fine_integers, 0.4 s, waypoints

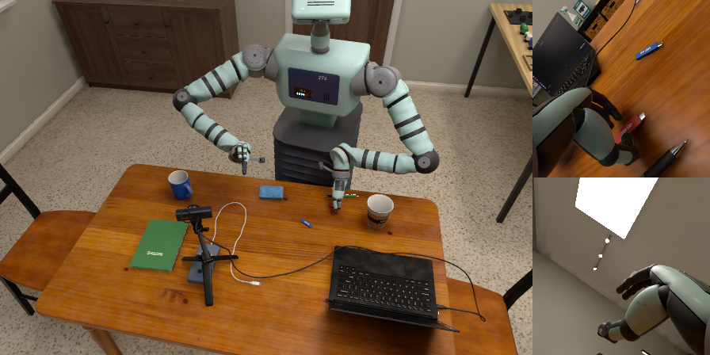R 501 -100 332, 90 44 1, -1 1 100, 48, tips 12 9 104, 18 69 105, 3 70 106. L 283 162 6, 0 0 -100, -96 -27 -1, 13, tips 14 -22 90, 14 -57 91, 5 -37 61. Base. Camera 1311 330 1151, -66 -29 -69, -37 93 -4
50066,-9960,33205,9368,15373,15334,4821,1249,879,10422,1772,6949,10516,345,6971,10558,28290,16245,590,-24959,18986,-25,1274,1385,-2171,9009,1429,-5719,9110,524,-3691,6141,0,0,0

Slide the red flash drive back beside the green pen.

50076,-9949,33202,9358,15372,15332,4853,1252,860,10421,1767,6988,10515,348,6987,10560,28282,16247,6,-24967,18994,-21,1374,1466,-2073,9028,1409,-5738,9129,523,-3690,6288,2,22,0
